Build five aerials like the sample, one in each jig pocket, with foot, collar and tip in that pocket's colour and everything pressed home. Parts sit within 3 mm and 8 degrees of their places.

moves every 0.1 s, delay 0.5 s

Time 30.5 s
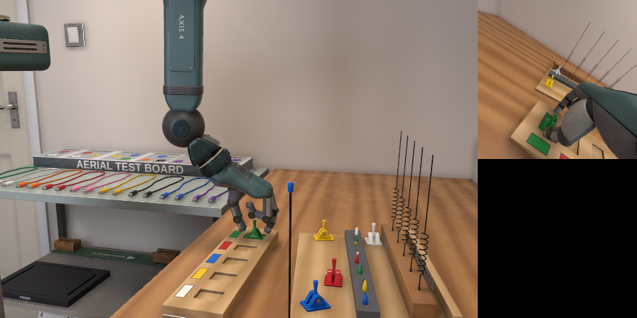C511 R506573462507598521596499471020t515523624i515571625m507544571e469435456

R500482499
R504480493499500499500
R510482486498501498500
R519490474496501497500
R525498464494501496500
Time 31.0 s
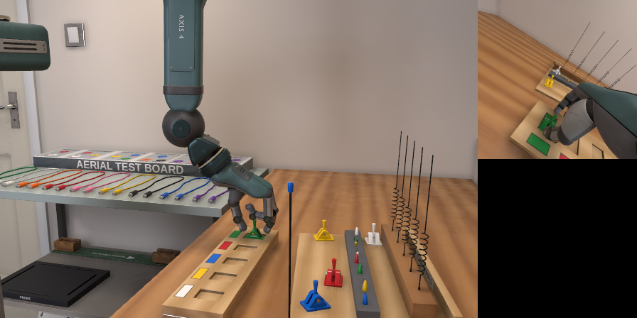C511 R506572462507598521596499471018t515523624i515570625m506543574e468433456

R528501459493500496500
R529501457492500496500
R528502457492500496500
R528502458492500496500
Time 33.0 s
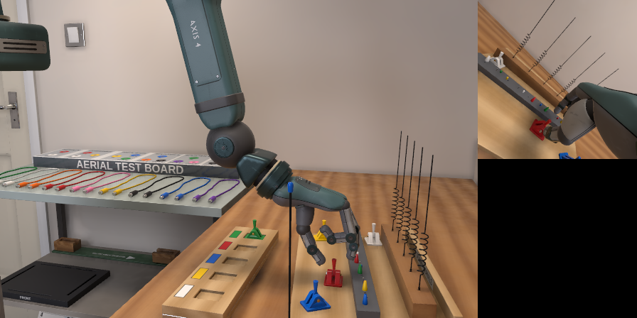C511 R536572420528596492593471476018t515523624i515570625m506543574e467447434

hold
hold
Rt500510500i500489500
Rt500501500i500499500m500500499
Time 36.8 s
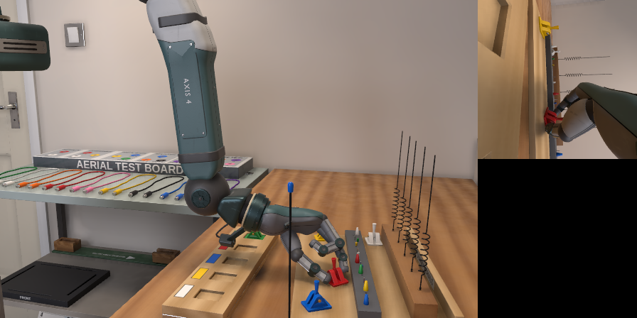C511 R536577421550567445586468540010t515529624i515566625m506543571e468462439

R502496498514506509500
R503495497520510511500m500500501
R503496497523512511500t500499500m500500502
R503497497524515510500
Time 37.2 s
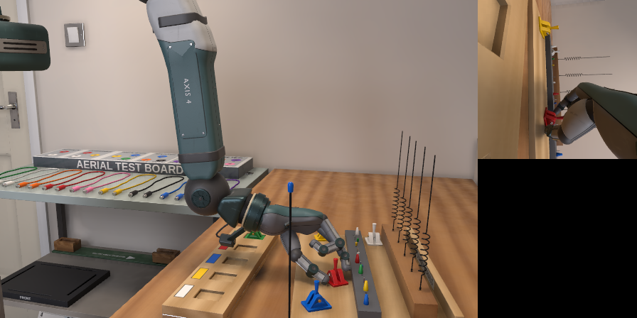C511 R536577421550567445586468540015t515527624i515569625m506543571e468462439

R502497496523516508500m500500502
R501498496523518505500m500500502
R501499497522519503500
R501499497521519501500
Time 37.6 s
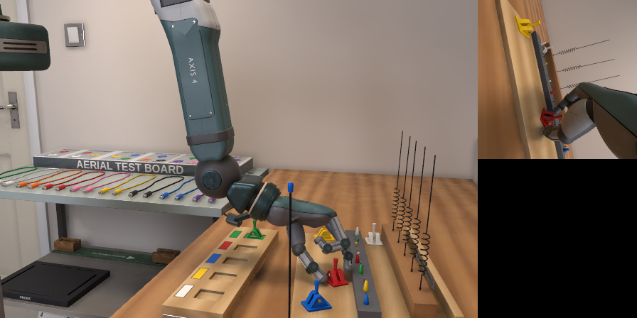C511 R536577420533586461594473520017t516524625i515569625m506543571e468453437

R500499496521520499500
R499500496521521497500
R498501497520521495500
R498501497519521493500
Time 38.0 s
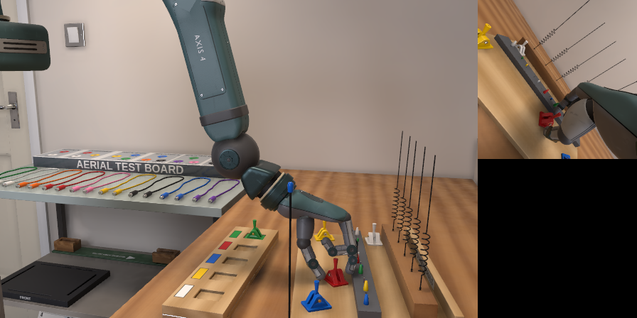C511 R536576420518597487597480486017t515524624i515569625m506543574e468448435

R498501497519521491500
R497501498519520489500
R496502498518519488500
R496503498517517487500
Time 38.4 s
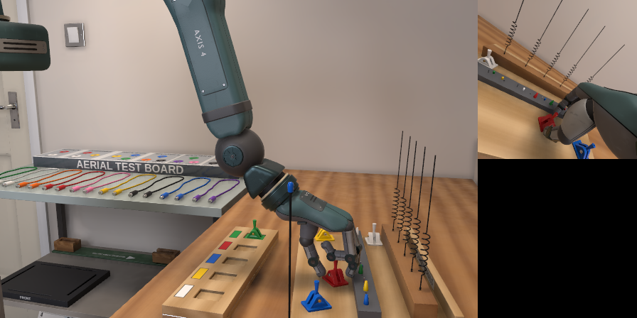C511 R536576419522597512587486452017t515524624i515569625m506543574e467448433

R497502499515515487500
R497502499511510490500
hold
hold
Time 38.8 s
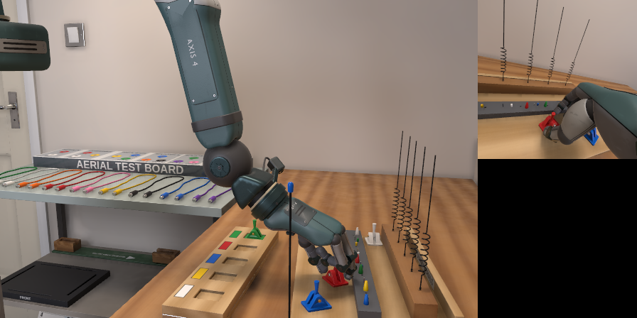C511 R536577419545584530563493423017t515524624i515569625m506543574e467451432

R500500500500500500500
R501504501502502497500
R501507501503503494500
R501505501502502496500
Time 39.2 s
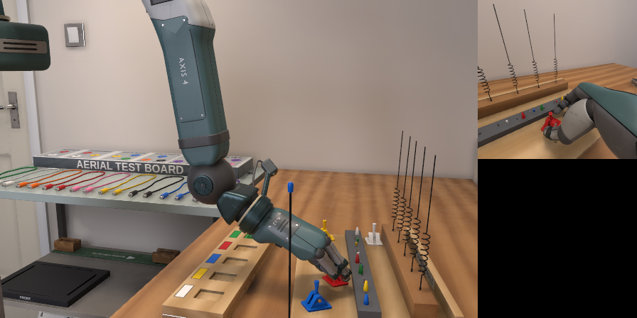C511 R536577419558574533553497415017t515524624i515569625m506543574e466456431

hold
hold
hold
Rt499510500i500490500
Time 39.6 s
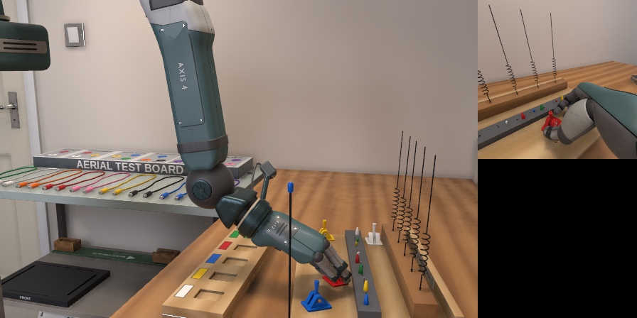C511 R536578419562571534551497414017t515524624i515569625m506543574e466459431

Rt500502500i500498500m500501499
Rt500503499i500497499m500501498
Rt500503499i501497499m500500498
Rm500500498
Ri500497500
hold
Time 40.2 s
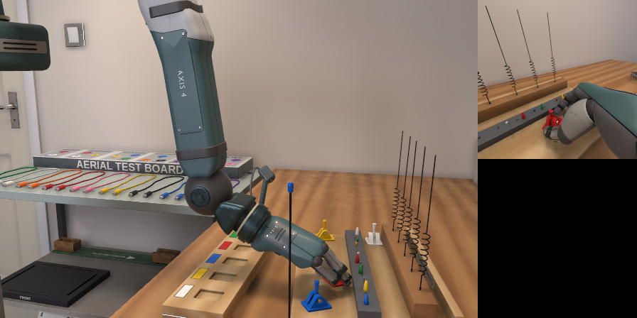C511 R536578419563570534550497414011t515528625i515565626m506543574e466459431

Rm500500499
R499500500497498504500
R499499501493493511500
R499498502489488516500
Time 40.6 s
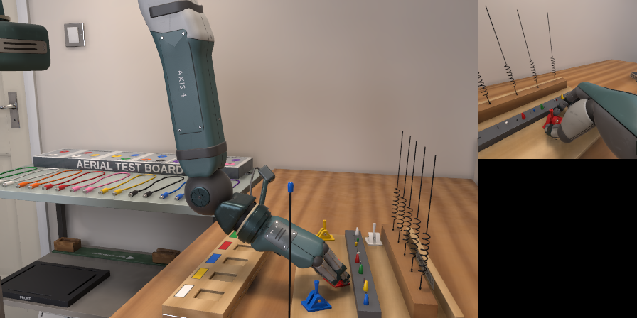C511 R536578419563570534550497414010t516529624i516565625m506544571e466459431

R498497502486484518500
R498498502485482518500
R499498503485481516500
R499498503484479513500
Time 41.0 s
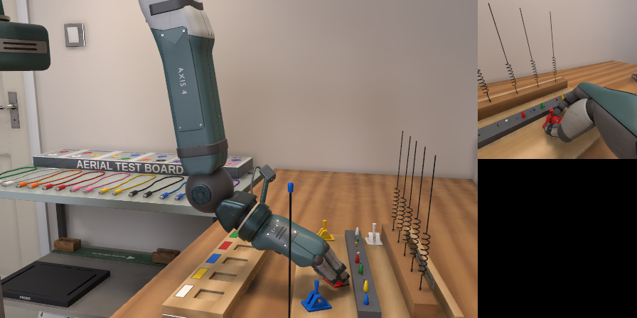C511 R536578419556576533554497416010t516529624i515565626m506544570e466457431

R499499503484478511500
R498499504484478510500
R498500504484477508500
R498500504484478506500
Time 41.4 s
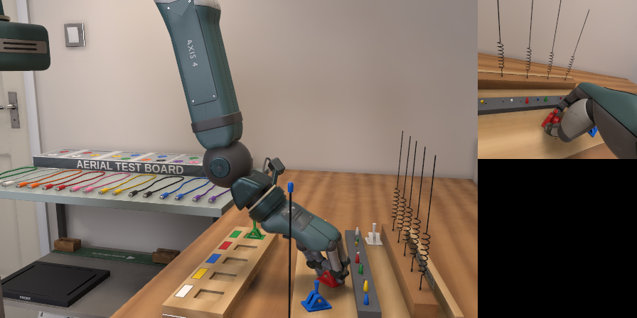C511 R534578420526593525575497434010t516530624i515565626m506544570e467449432

R497500504486480505500
R498500503490486503500
R499500501495493501500
hold
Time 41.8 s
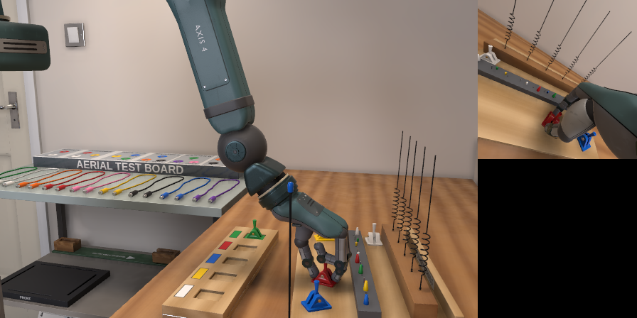C511 R532578421506600506593496464010t516530624i515565626m506544570e467446434

hold
hold
Rt499501500i500499499m500500501
Rt499499501i500501500m500500502
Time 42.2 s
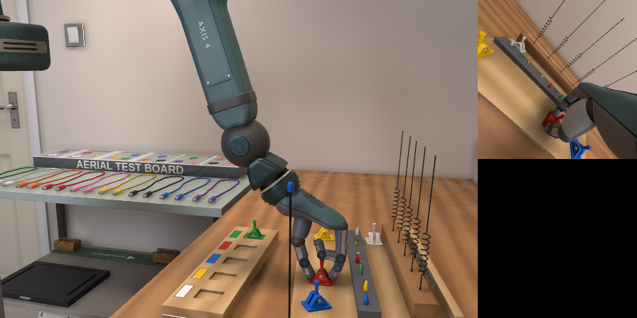C511 R531578421502600491599497485010t516530624i515565626m506544570e467445435

Rt500497500i500502500m500499503
R500500500501502500500t500497500i500502500m500500502
R500495499506509498500t500497500m500500502
R499491498511516496500
R499493497513519494500
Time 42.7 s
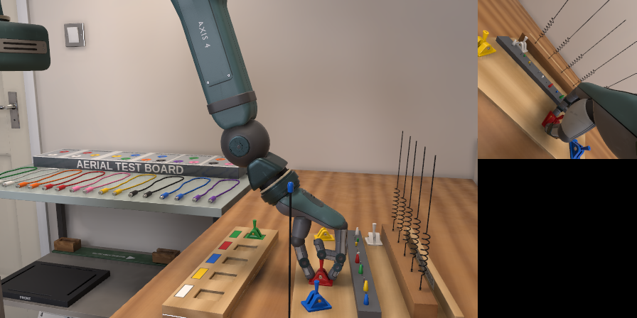C511 R531578421502600491599497485010t515529624i515565625m507544571e467445435

R498498497512517494500
R499500498507510496500
R500500499503504499500t500501500
hold
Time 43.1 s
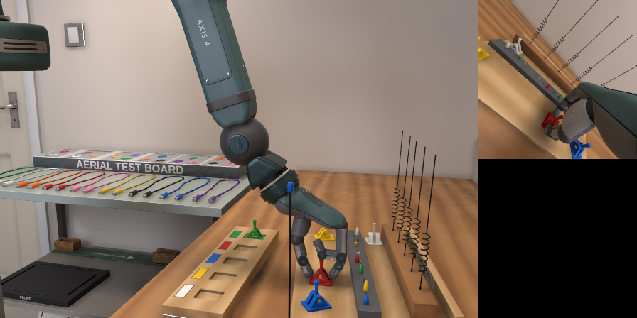C511 R531576421504600500596496472013t515527624i515566625m507543574e467444434

hold
R500500500496495501500t500505500i500496500
R501500499493491502500
R502500499493491503500t500505500i500496500
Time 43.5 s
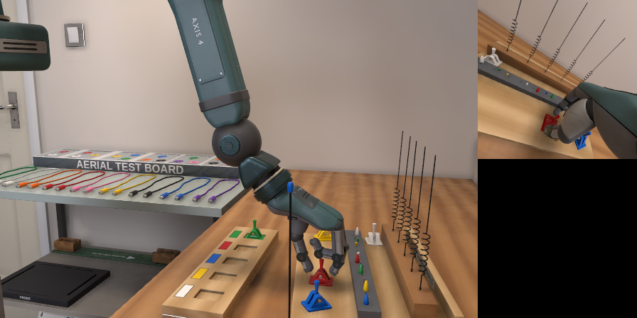C511 R531575421511599511590495456014t515526624i515566625m507543574e467444433

R502500499494492503500t500504500i500496500
R501500500496495502500t500504500i500496500
Rt500504500i501496500
Rt500504500i501495500
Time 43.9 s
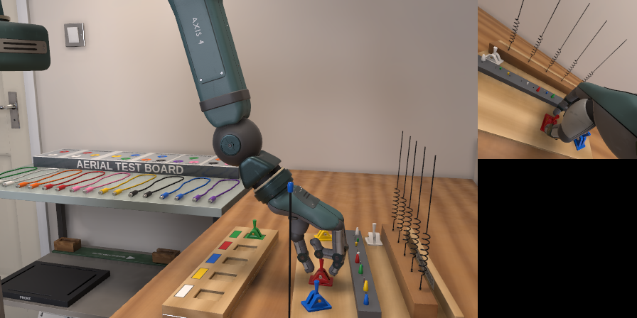C511 R531575420509599506592494462008t515530624i515564625m507543574e467443433

Rt500504500
Rt499500500
Rt500504499i500497499m500500499
Rt500505498i500496498m500500497
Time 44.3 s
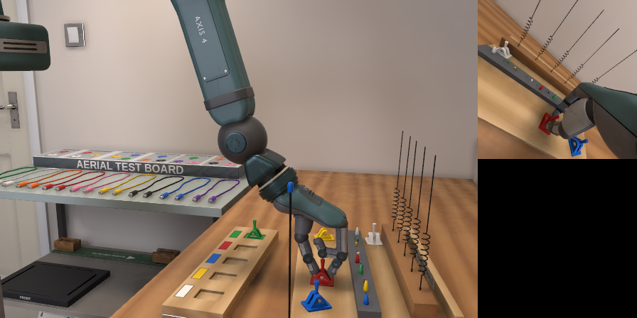C511 R532575420505600501595495470001t515535624i516559625m507543574e467443434

R500500500t501506498i501495498
R500497500m500500497
R500495500m500500497
R500492500t500504499m500500497
R500490500i500495499m500500497
R500490500
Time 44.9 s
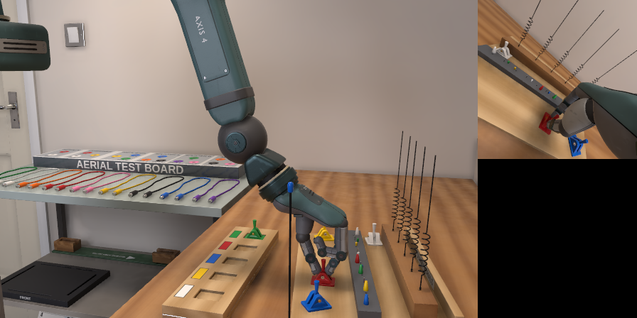C511 R532575420505600501595495470000t515538624i516556625m507544572e467443434

R500492500m500500498
R500495500
hold
hold
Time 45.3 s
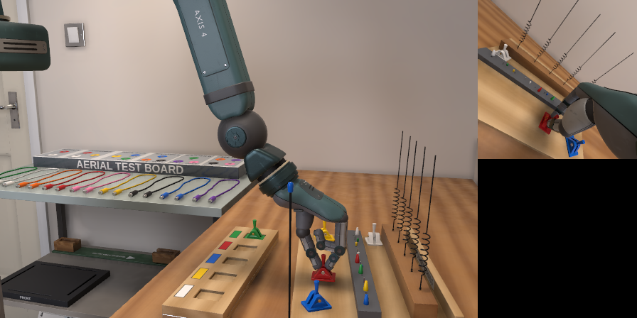C511 R532572420506600501595495470000t515538624i516556625m507544568e466440434

hold
R492499507501500500500
R484497514502501500500
R476496522504503499500
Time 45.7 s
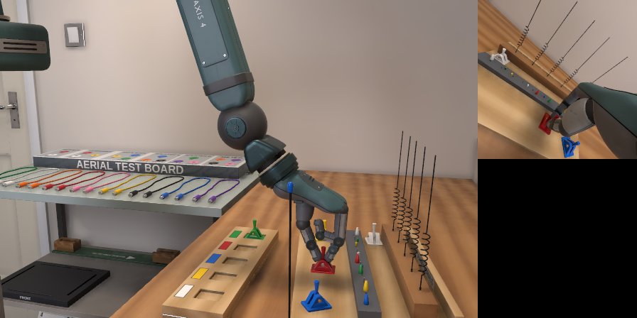C511 R532570420505600501595495470000t515538624i516555625m507544566e466438434

R469496528506504499500
R465495531506503500500
R464496531506503500500
R465498532506502500500
R468501530505501501500
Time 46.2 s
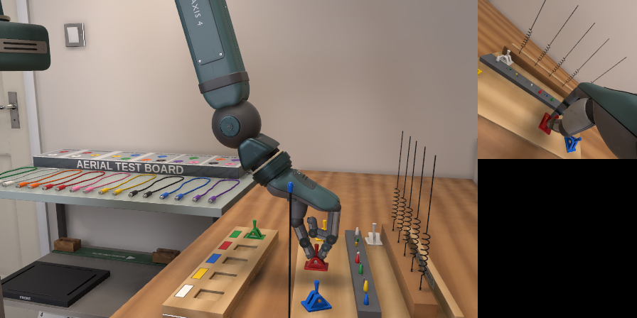C511 R527569424506600503595495469000t515538624i516555625m507544566e466435436

R475505525503499501500
R482508518501498500500
R490506510
hold
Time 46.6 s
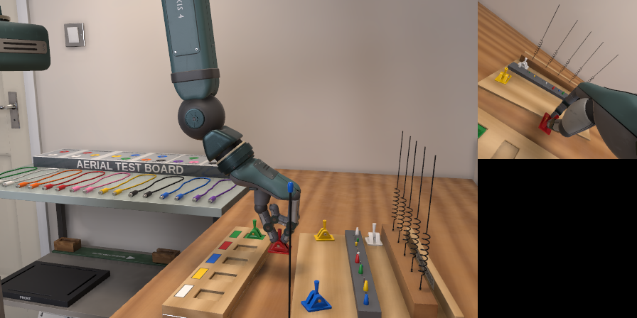C511 R512567437507599512593498464000t515538624i516555625m507544566e466429441

hold
hold
R500504501
R500508502
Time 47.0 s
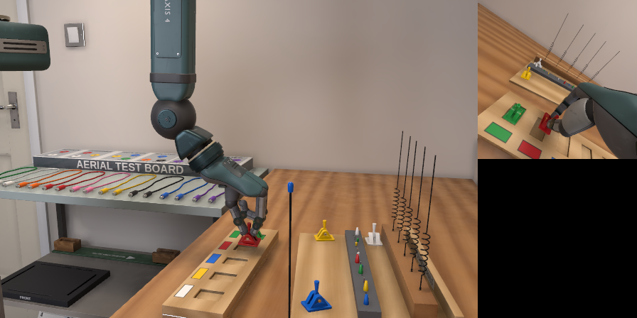C511 R502569446507599516594499465000t515538624i516555625m507544566e467430445

R500509501500499500500
R500507500
R500504500500500500500
hold
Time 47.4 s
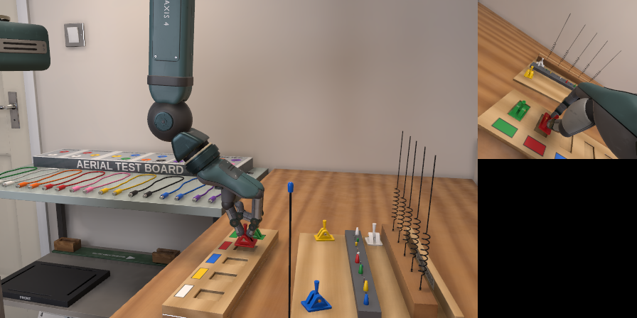C511 R502570447507598516594499465000t515538624i516555625m507544566e467431445

hold
Rt500504499i500498499
Rt500501500i500499500
Rt500499500i500501500
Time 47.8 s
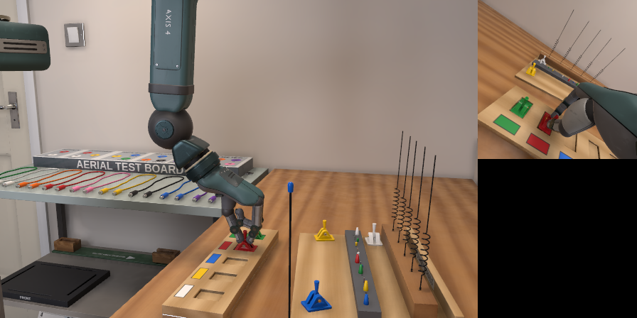C511 R502573447507599516594499465000t516538624i516555625m507544566e468434446

Rt500497500i500503500
Rt500495500i499505500
Rt500486500i499516500m500500502
Rt499488500i499513500m500501504
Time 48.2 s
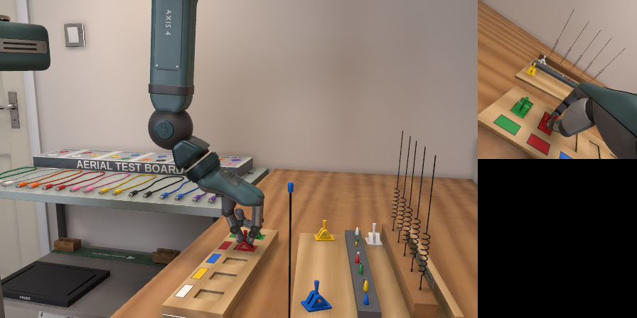C511 R502573447507599516594499465000t516537624i516555625m507544566e468434446

Rt499492500
Ri500502500m499501503
hold
Rm500500502
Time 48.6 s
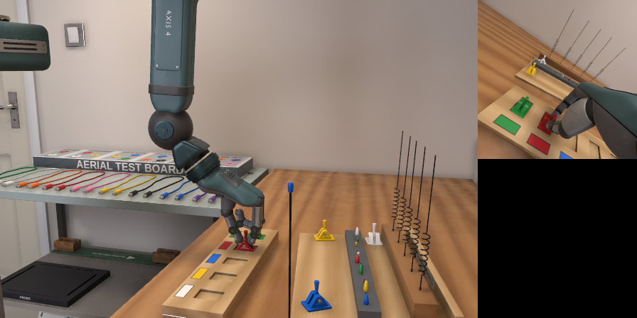C511 R502573447507599516594499465007t516531625i516561625m507544567e468434446

Rm500500502
R500498500t500501500
R500490500
R500482499m500499501
R503480493498498500500
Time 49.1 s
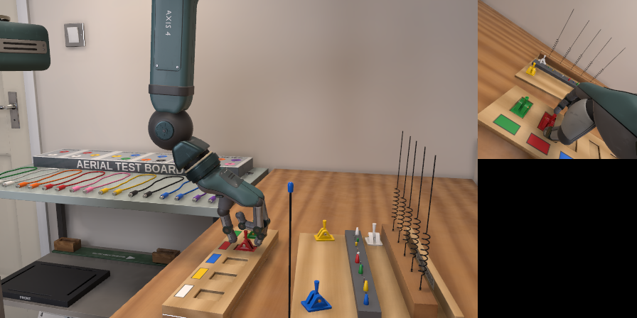C511 R502573447507599516594499465019t515523625i515570625m506545572e468434446

R508482485495496500500m500499501
R516490473491494500500m500500501
R522498462487491500500
R524502457485489501500
R525502455484489501500
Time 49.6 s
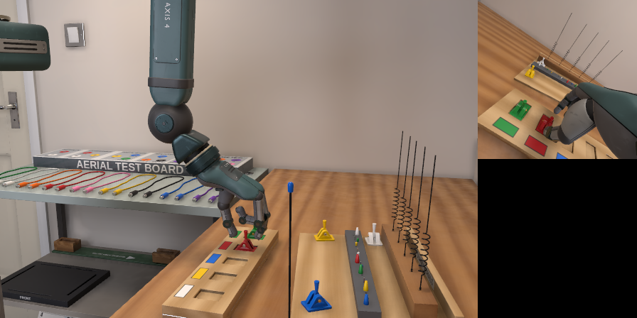C511 R502568447507599515594499466018t515524625i515570625m506544573e466428445

R524501455484489501500
R524501456484488501500
R523502457484488502500
R522503459484489502500
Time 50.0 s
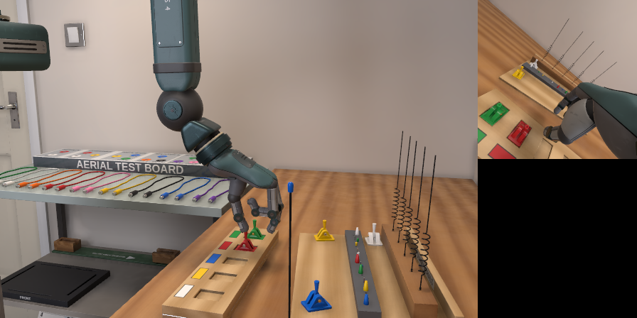C511 R509565433506600500597495477018t515524625i515570625m506544574e464427438

R516507470487490502500
R509511481490492501500
R504508491494495500500
hold
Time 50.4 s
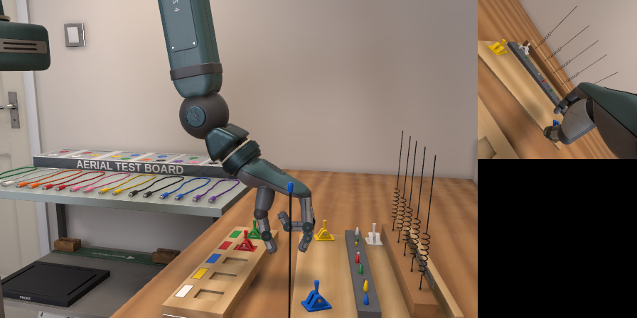C511 R520566413505597477600493496018t515524625i515570625m506544574e464432430

hold
R500500500500500500500
R500500500
R500501501
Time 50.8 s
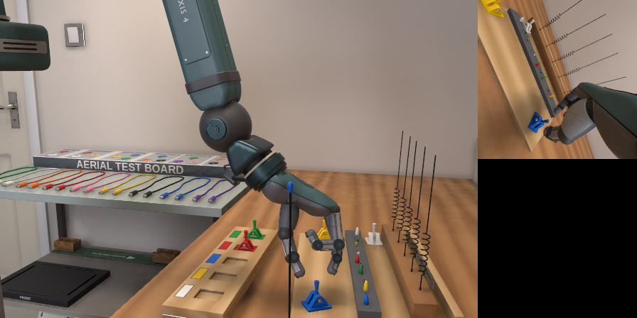C511 R527569401507592461599497510018t515524625i515570625m506544574e464438427

R500509501
R501517501
R501520501
R500519501
R499511501
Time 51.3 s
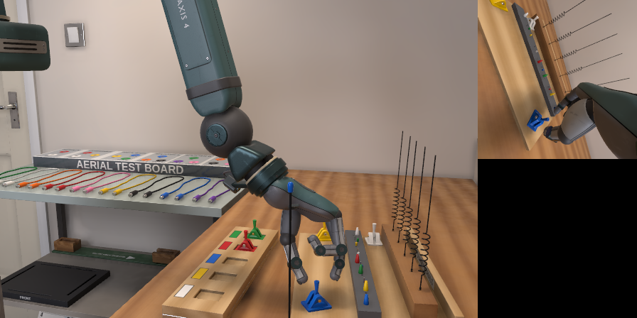C511 R527569401507592460599497511018t515524625i515570625m506544574e464439427

hold
hold
R500500500t500505500i499495500
Ri500489500
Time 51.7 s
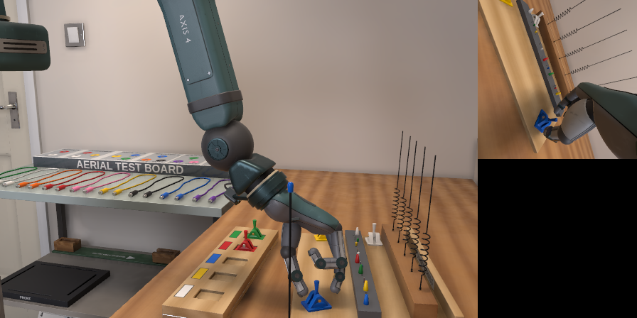C511 R527576401507592461599497511018t515524625i515570625m506544574e465446427

Rt500505500
Rt500505500i500495500
Rt500502499
Rt501503499i501497499m500500499
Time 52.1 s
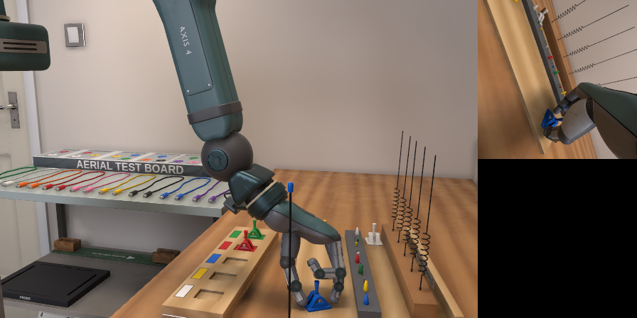C511 R527578401507592461599497511017t515525625i515569625m506544574e465447427

Rm500500497
hold
Ri500497499
hold
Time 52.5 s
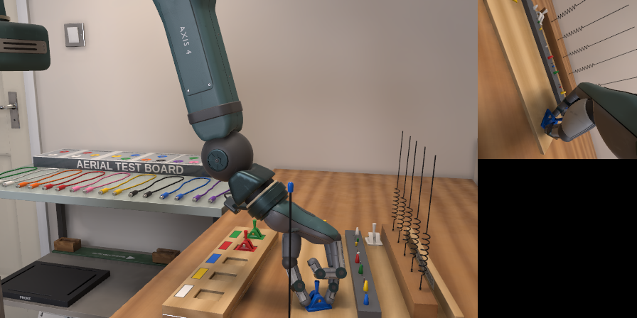C511 R527578401507592461599497511010t515529625i515563626m506544574e465447427

R500501500501501500500
R500500499506506500500
R501499498511512501500
R501499497515516500500
R501500497516519499500
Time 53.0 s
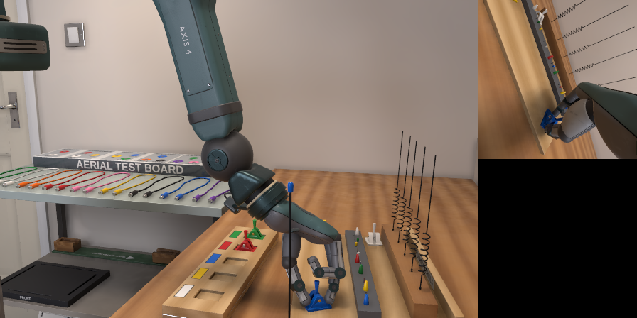C511 R527578401507592461599497511010t515528624i515562626m506544571e465447427

R500500496516520497500
R499500496515520496500
R499500497515521495500
R499501497515521494500
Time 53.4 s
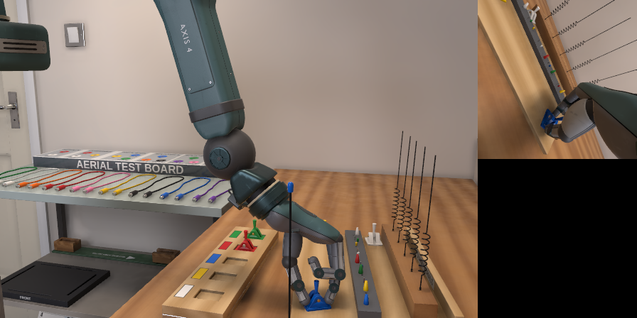C511 R527578401502596474600497495010t515528624i515562625m506544571e464446426

R498501497514520493500
R498501497513520493500
R498501497512518492500
R498501498510515493500
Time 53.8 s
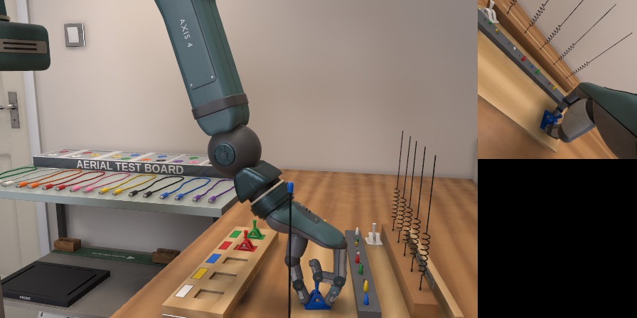C511 R527578401502600494595496468010t515528624i515562625m506544571e464446424

R498501499505508496500
hold
R500501500500500500500
hold
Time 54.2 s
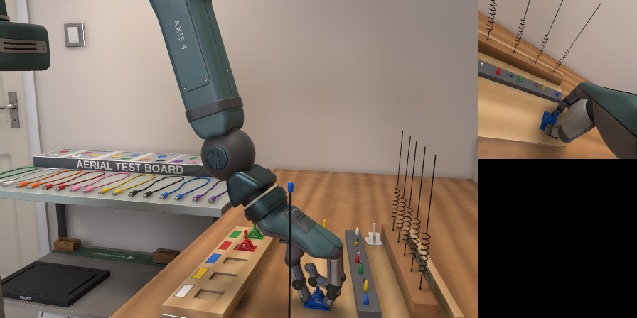C511 R527578401513598513580497440010t515528624i515562625m506544571e463447422

R499501500500500500500t501502500i500499500m500500499
Rt500501500
R500501500t500499500i500501500m500500501
Rt500497500i500503500m500500501
